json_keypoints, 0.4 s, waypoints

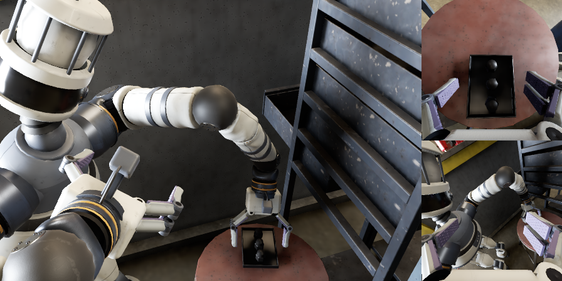R 323 -69 1134, -35 85 -41, 90 17 -41, 120. L 430 238 679, 17 -47 -87, -90 -43 6, 120. Camera 599 -360 1499, -36 70 -61, 89 45 -1
{"right": {"points": [364.3, -170.6, 1182.7, 260.0, -81.1, 1162.5, 385.4, -57.1, 1105.3]}, "left": {"points": [410.1, 294.6, 782.9, 367.4, 208.2, 682.8, 493.6, 268.3, 675.1]}}

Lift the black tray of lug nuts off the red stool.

{"left": {"points": [410.0, 294.6, 782.9, 391.0, 219.6, 681.3, 469.8, 257.1, 676.5]}}
